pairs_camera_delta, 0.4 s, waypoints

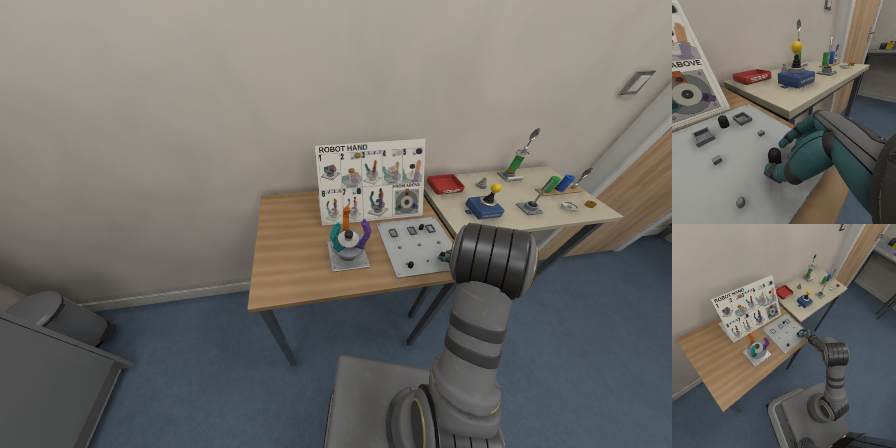R 372 105 765, -40 4 92, 84 -39 38, 17, tips 13 19 105, 13 60 106, 5 37 62. Base. Head 9 46. Camera 640, 0 -70 -72

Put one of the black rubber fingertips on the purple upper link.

position x=-2 y=+1 z=+5 rotation rx=+0.2 ry=+1.0 rz=+0.0 grip=-3 thumb thumb_x=+0 thumb_y=+3 thumb_z=+0 index index_x=+0 index_y=-4 index_z=+0 | base forward=+0 left=+0 turn_left=+0.0 | head pan=+0.5 tilt=+0.0
